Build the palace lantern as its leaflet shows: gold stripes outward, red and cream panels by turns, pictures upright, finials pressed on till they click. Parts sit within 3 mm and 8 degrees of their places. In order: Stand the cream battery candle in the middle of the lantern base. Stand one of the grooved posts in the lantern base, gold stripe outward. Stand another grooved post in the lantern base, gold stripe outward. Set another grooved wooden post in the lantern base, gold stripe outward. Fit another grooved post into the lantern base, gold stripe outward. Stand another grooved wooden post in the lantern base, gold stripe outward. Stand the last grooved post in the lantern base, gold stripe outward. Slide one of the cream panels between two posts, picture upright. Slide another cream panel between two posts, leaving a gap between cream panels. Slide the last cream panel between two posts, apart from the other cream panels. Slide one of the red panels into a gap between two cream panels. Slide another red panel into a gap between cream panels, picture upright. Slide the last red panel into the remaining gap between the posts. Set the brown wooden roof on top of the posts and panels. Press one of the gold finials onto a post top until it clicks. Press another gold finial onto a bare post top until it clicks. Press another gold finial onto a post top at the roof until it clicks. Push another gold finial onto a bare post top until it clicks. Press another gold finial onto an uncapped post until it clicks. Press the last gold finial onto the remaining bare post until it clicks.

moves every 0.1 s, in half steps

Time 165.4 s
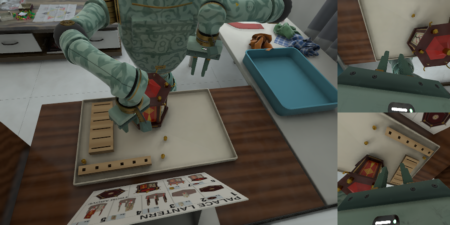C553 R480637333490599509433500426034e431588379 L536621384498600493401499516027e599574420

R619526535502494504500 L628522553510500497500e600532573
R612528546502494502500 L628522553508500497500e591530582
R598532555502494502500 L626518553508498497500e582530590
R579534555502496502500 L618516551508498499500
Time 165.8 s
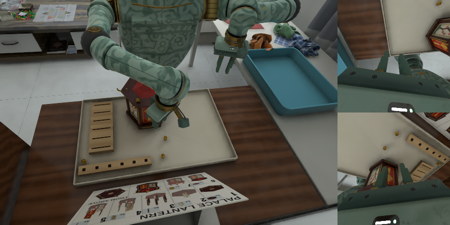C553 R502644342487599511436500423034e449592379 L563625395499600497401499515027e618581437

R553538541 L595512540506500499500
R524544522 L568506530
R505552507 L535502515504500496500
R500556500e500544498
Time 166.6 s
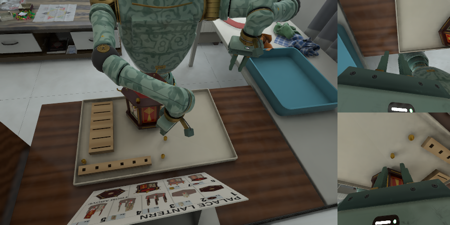C553 R507664346487598511436500423034e453606379 L575626399500600500401500515027e626584449

R498554500 L500500502
R500546500
R500532500
R500520500
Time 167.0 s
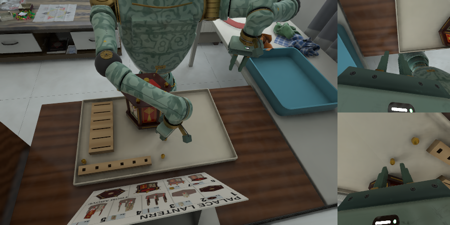C553 R507675346487598511436500423034e454612380 L575626400500600500401500515027e626584449

R500508500
R500504502
hold
hold
hold
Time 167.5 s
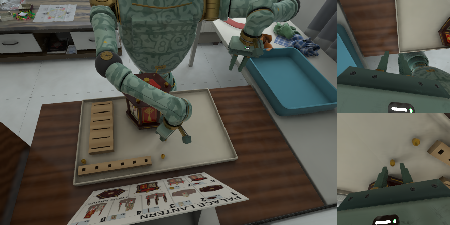C553 R507676346487598511436500423034e454613380 L575626400500600500401500515027e626585449

R500512504
R501524506
R501532506
R502528504
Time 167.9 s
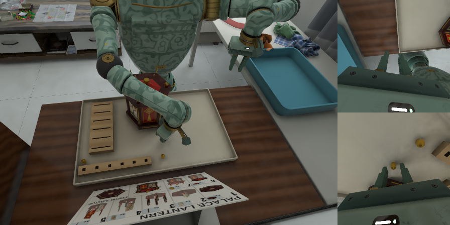C553 R508681347487598511436500423034e455615380 L575626400500600500401500515027e626585449

R500520502
R500512502
R500504500
R500500500500500500466
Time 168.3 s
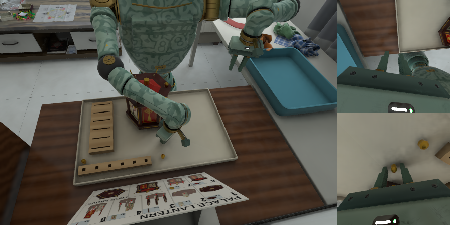C553 R508683347487598511436500423034e455617381 L575626400500600500401500515027e626585449

hold
hold
hold
R500496502
R500476502
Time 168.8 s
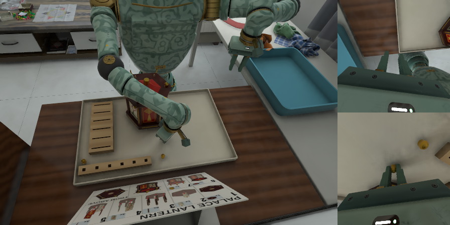C553 R508683347487598511436500423014e455617381 L575626400500600500401500515027e626585449

R500452502
R500418500
R498392502
R498374502
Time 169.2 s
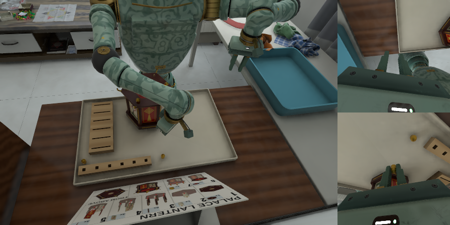C553 R508665347487599511436500423014e453608379 L575626399500600500401500515027e626585449

R500370504e500426498
R500368502
R500370502
R499370506
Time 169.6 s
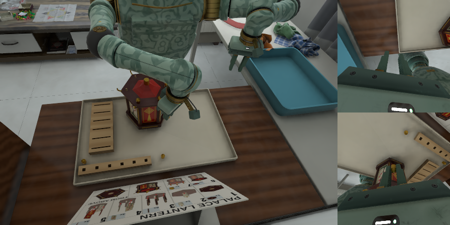C553 R508638347487599511436500423014e453592380 L575626399500600500401500515027e626585449

R499370512
R494372524
R489374535
R482380545
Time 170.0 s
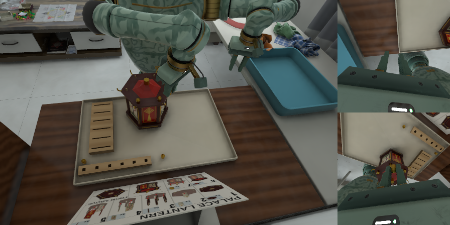C553 R506611352487599511436500423014e454574384 L575626399500600500401500515027e626585449

R477382552500498500500
R467388559
R456396562e456418544
R442416567e438424545
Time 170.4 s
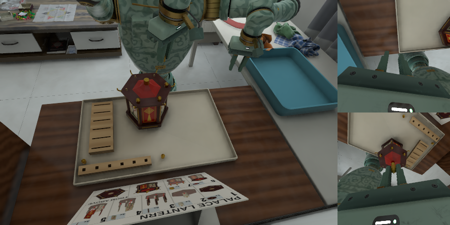C553 R500591362487599510436499423014e447557392 L575626400500600500401500515027e626585449

R426440570e416442539
R410488560e390484514
R405536548
R411576530
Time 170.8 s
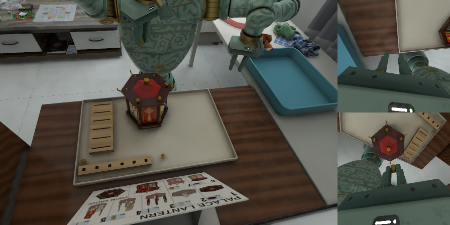C553 R481589376487599510436499423014e426553396 L575626400500600500401500515027e626585449

R420598519
R433612508
R446616503
R462608501
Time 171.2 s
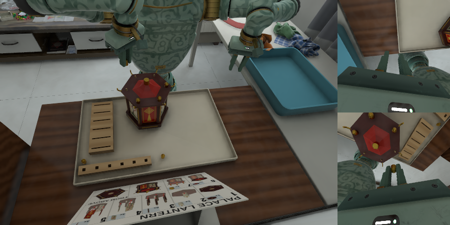C553 R468612377487599511436500423014e408568392 L575626400500600500401500515027e626585449

R478596500
R490578499
R496564500500502500500
R500554502
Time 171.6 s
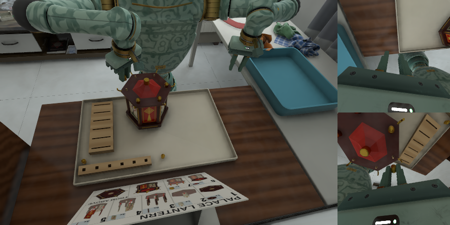C553 R466628377487598511436500423014e403578389 L575626400500600500401500515027e626584449

R500546502500500500500
R500532500
R500520500
R500510500
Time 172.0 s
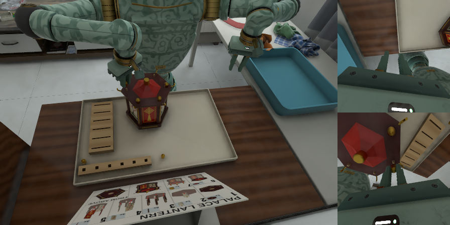C553 R466634377487598511436500423014e403583388 L575626400500600500401500515027e626584449

R500504502
hold
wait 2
R498506500
R498512502
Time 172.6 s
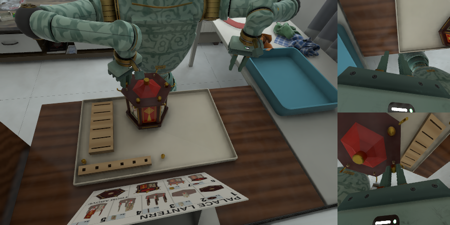C553 R467635377487598511436500423014e403583388 L575626400500600500401500515027e626584449

R498514502
R498514502
R498514502
R500514502
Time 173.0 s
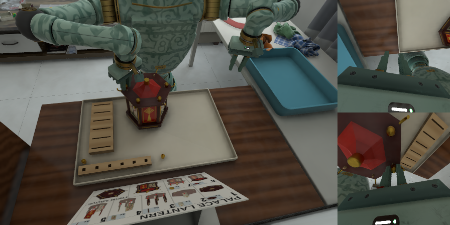C553 R466638377487598511436500423014e402585388 L575626400500600500401500515027e626584449

R500512500
R500510500
R500512502
R500512502
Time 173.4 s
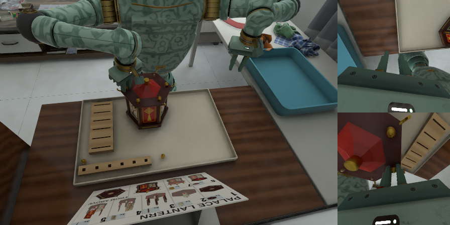C553 R466640377487599511436500423014e402586387 L575626400500600500401500515027e626584449

R498518502
R498522500
R498522500
R498526502
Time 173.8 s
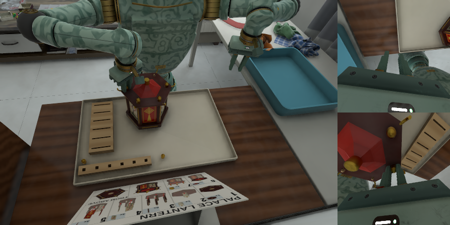C553 R466640377487599511436500423014e403587387 L575626400500600500401500515027e626584449

hold
hold
hold
R496510500
R496500500
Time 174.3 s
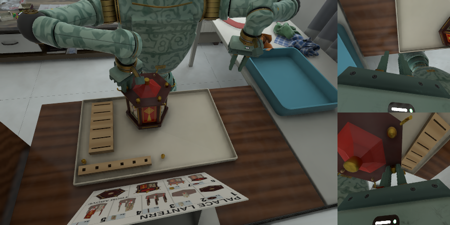C553 R467641377487599511436500423015e403587387 L575626400500600500401500515027e626585449

R496496502
R498494502
L500498502
hold
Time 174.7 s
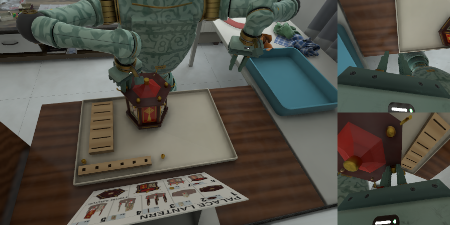C553 R466640377487599511436500423015e402587387 L575626400500600500401500515027e626584449

hold
R500500502
R500502502500500502512
hold
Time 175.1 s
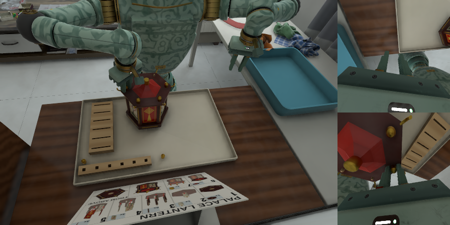C553 R466641377487598511436500423027e402587387 L575626399500600500401500515027e626584449

hold
hold
R498498500
R500476502
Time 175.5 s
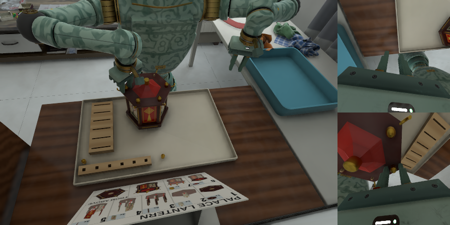C553 R466640377486598511436500423027e403587387 L575626399500600500401500515027e626584449

R500452502
R500428502
R502418498
R514428483498500498500
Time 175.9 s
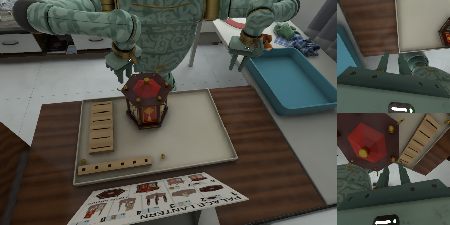C553 R467625377487598511436500423027e403579389 L575626400500600500401500515027e626584449

R529452462496500496507
R552484434495500493500
R568512414493500489500
R572538408489500487500
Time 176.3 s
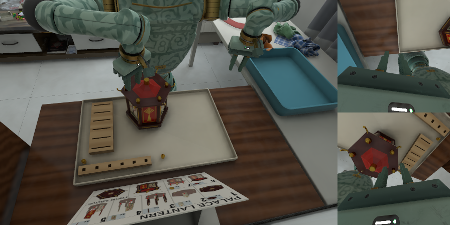C553 R476623365491599508436501423034e413576386 L575626400500600500401500515027e626584449

R570556410487500487500
R566570415487502487500
R563580419487502487500e555566473
R559588423487500487500
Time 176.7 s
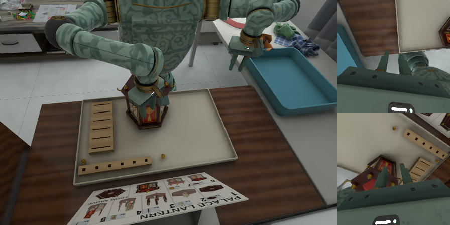C553 R491638345500600500436500423034e426586380 L575626399500600500401500515027e626584449

R554594429487500485500
R552598434487500485500
R548602438487500487500
R543604446489500489500
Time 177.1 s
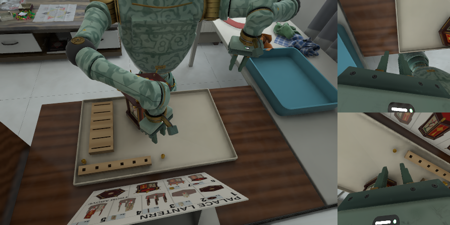C553 R502659331509599493436500423034e436600377 L575626399500600500401500515027e626584449

R534598455489502489500
R523580472
R511558487
R504536496
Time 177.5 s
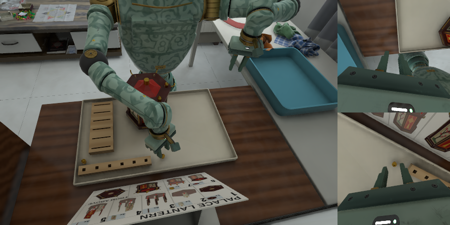C553 R506674326513599490436500424034e443611378 L575626399500600500401500515027e626584449

R500520498
R500510500
R500504502
R500502502
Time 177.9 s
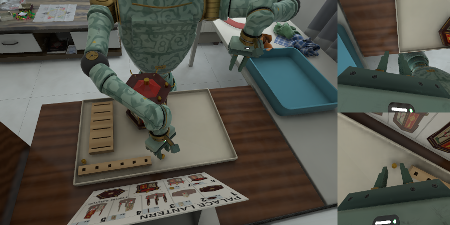C553 R506676326513599489435500424034e443612378 L575626399500600500401500515027e626585449

hold
hold
hold
R500510500
R500524500
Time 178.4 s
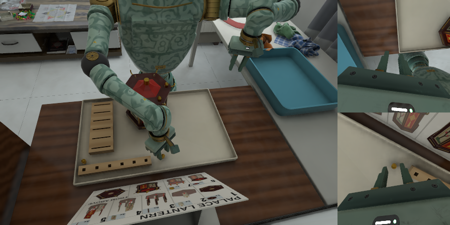C553 R506678326513599489435500424034e443613378 L575626399500600500401500515027e626585449

R500530500
R500528500
R500518500
R500512502
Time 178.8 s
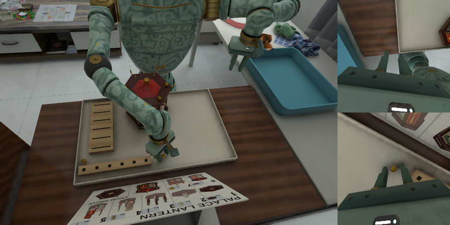C553 R506683326513599489436500424034e445616379 L575626399500600500401500515027e626585449

hold
R498500500500500500466
hold
hold
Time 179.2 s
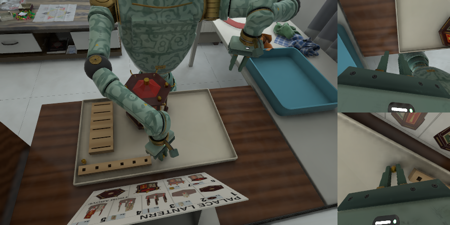C553 R506683326513599489436500424015e445617379 L575626399500600500401500515027e626585449

hold
R500496502
R500476502
R500452504
R495420516
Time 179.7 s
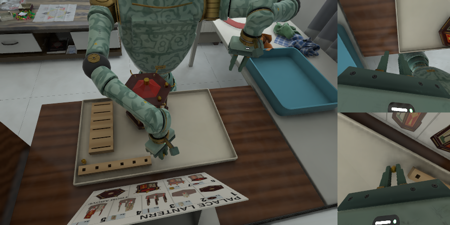C553 R506679326513598489435500424014e443614378 L575626399500600500401500515027e626585449

R485396531
R478386546
R473388560
R468392569
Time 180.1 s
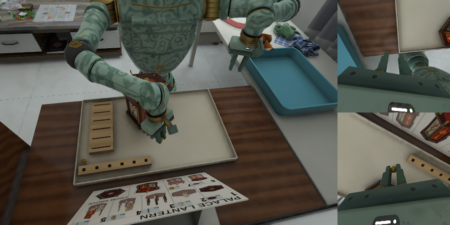C553 R503660333513598488435499424014e432601377 L575626399500600500401500515027e626585449

R463396577
R461404583e438452515
R460410589e444456517
R458418595e442462521
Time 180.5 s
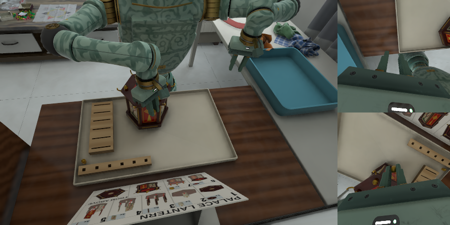C553 R494636350514598488435500424014e418591380 L575626399500600500401500515027e626585449

R453424598e444458525
R451434604e443464527
R448446610e445476527
R446468616502498502500
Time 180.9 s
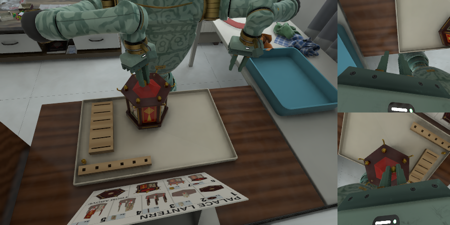C553 R485623371514598488435500424014e406584386 L575626399500600500401500515027e626585449

R446488616
R450524606
R460550585
R475562552
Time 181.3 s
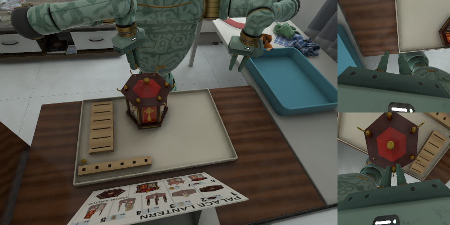C553 R475626392514598487436499423014e397587390 L575626400500600500401500515027e626585449

R490554523
R497538508
R500522502
R500510502
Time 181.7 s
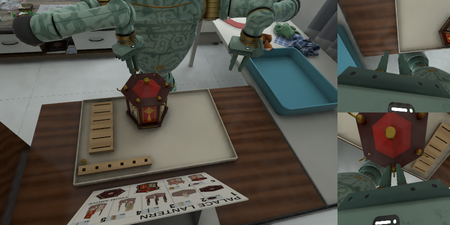C553 R473634395513598489436500423014e395592390 L575626399500600500401500515027e626584449

R500504502
hold
hold
hold
R500504502
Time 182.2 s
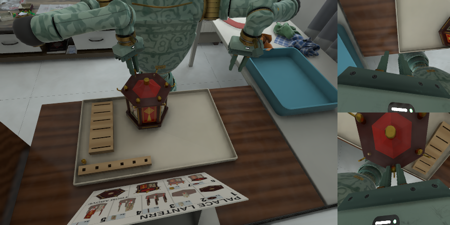C553 R474635395513598489436500423014e395592390 L575626399500600500401500515027e626584449

R502508502
R502510502
R502508502
R500508502
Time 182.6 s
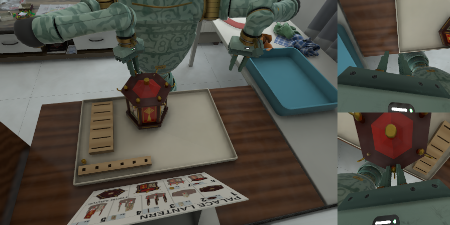C553 R474637395513598489436500423014e396593390 L575626399500600500401500515027e626584449

R500508500
R500510500
R500510500
R500512502
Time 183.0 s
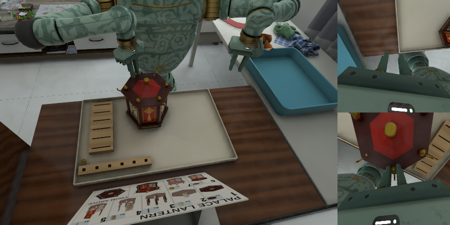C553 R474639395513598489436500423014e395594390 L575626399500600500401500515027e626584449

R500512502
R500512500
R498516500
R498518500
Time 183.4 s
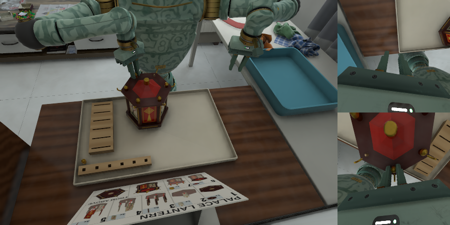C553 R474640395514598488436500423014e395595390 L575626400500600500401500515027e626584449

R498520500
hold
hold
R498510502
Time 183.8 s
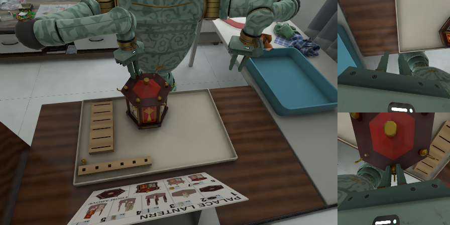C553 R474640395514598488436500423014e395595390 L575626400500600500401500515027e626584449

R498500502
R500496502
R500494502
hold
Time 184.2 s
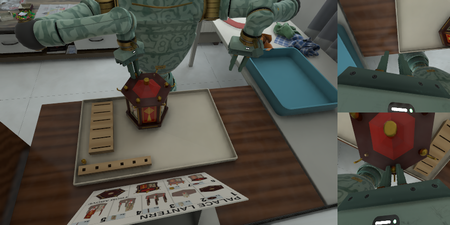C553 R474640395514598488436500423014e395595390 L575626399500600500401500515027e626584449

hold
hold
R500500502
R500504502500500500513
hold
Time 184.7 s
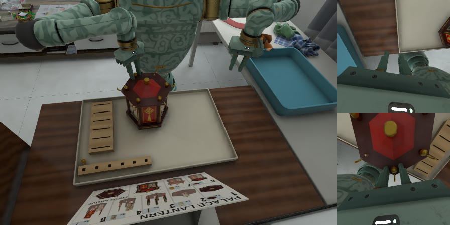C553 R474640395514598488436500423027e395595390 L575626399500600500401500515027e626584449

R498500500
hold
R500494500
R500474502
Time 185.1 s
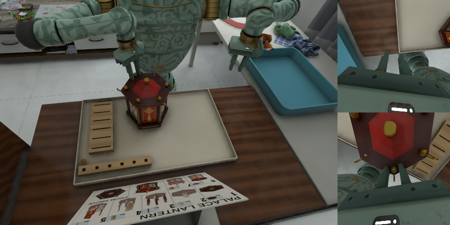C553 R474639395514598489436500423027e395595390 L575626399500600500401500515027e626584449

R500448502
R500428502
R498424500
R491446485502504502500
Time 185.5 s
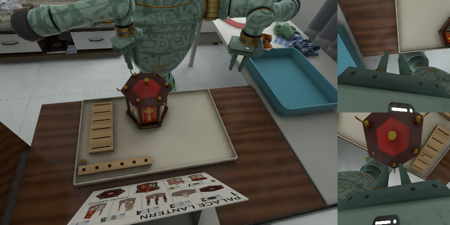C553 R474627395514598488436500423027e396588391 L575626400500600500401500515027e626584449

R479476464502508502497
R463510437504516502500
R449532413504522504500
R443548401504526504500
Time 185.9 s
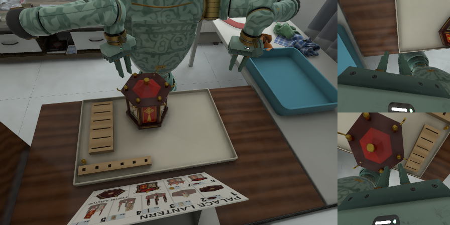C553 R467627383510599490428501430024e390589394 L575626400500600500401500515027e626584449

R441554398504528504500
R441558398504528504500
R441560398504528504500
R441562398504528504500
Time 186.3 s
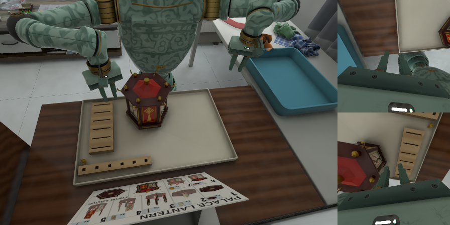C553 R453640360505600493415501448024e386594397 L575626399500600500401500515027e626584449

R443564399504526504500
R443566401504526504500
R443566401504528504500
R445568401504528504500
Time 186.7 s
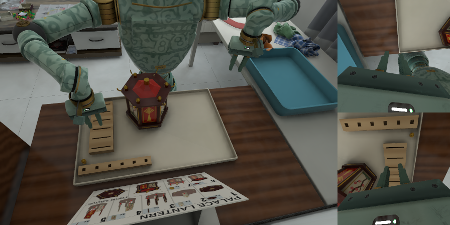C553 R441654339502600497406501465024e389600394 L575626399500600500401500515027e626584449

R446572403504526502500
R448574409502524502500
R453574420502520502500
R469564443500512502500
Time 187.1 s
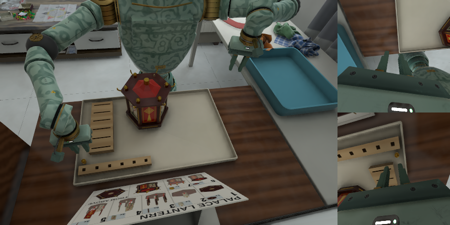C553 R432667323501600501402501479024e399606388 L575626399500600500401500515027e626584449

R485554469
R493536487
R498520498
R500510500
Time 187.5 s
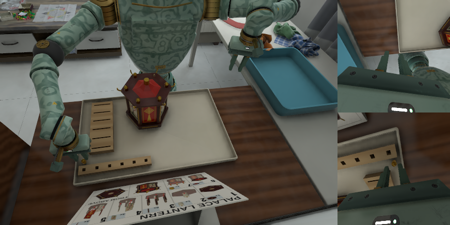C553 R429676319500600500402500481024e403610386 L575626399500600500401500515027e626584449

hold
R500502500
hold
R500500500500502500500
